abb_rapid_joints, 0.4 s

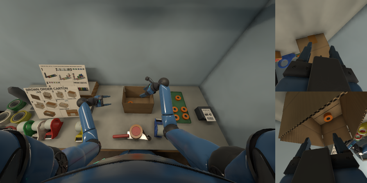R joints -4 21 96 35 -97 129, 593 -50 203, 22 58 -78, -92 40 4, 76. L joints 27 10 92 50 -88 65, 560 265 125, 48 -61 -62, 85 14 51, 60. Torso joints 785. Base. Head 0 52. Camera 105 0 844, 61 0 -79, 0 -100 0
T_ROB_R: MoveAbsJ [-4.3,21.4,95.9,34.8,-97.2,129.2], vmax, fine, tool0;
T_ROB_R: g_MoveTo 76.0;
T_ROB_L: MoveAbsJ [26.6,9.6,91.9,50.0,-88.3,65.1], vmax, fine, tool0;
T_ROB_L: g_MoveTo 60.3;
Set_torso [784.9];
Set_base [0.0,0.0,0.0];
Set_head [0.0,52.1];

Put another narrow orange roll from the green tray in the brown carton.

T_ROB_R: MoveAbsJ [4.1,23.6,97.1,33.3,-98.2,133.1], vmax, fine, tool0;
T_ROB_L: MoveAbsJ [26.5,9.7,91.9,49.9,-88.2,65.1], vmax, fine, tool0;
